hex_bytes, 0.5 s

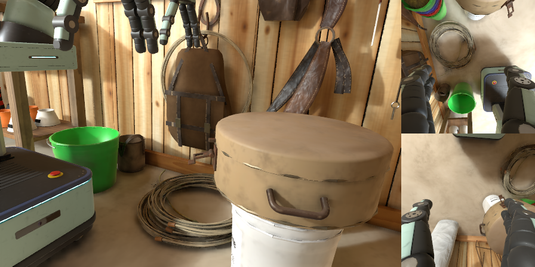R -148 -15 482, 0 100 0, 46 0 89, 152, tips 0 -92 177, 15 90 178, -15 90 178. L -69 -38 944, 0 100 0, -46 0 -89, 152, tips 0 92 177, 15 -91 178, -15 -91 178. Camera 693, 1 28 96, 100 -4 0

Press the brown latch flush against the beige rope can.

8448A694C6EA75190400080080080080080080080080080091287886A8148A67FF000800800800800800800800800800
